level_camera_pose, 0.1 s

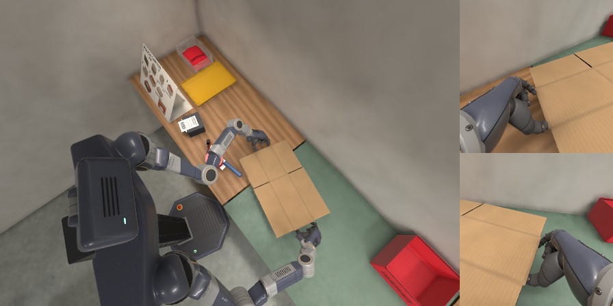R 326 1151 11, -20 87 46, 92 0 40, 43, tips 15 7 124, 15 87 125, 6 43 74, -10 40 66, -21 39 60. L 136 1152 441, 20 87 -45, -91 0 -41, 43, tips 13 -7 124, 15 -88 126, 6 -43 74, -10 -40 66, -21 -39 59. Base. Camera 1266, -4 94 33, 100 4 0
R581788253480587546592500540043t500500500i500500500m500500500r500500500l500500500 L534788360520587455409500459043t500500500i500500500m500500500r500500500l500500500 B500500500

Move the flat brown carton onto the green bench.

R581787254480587546591500540043t503500501i502499501 L534788359520587454409500459043t506500500i502501500r500500499 B501491504
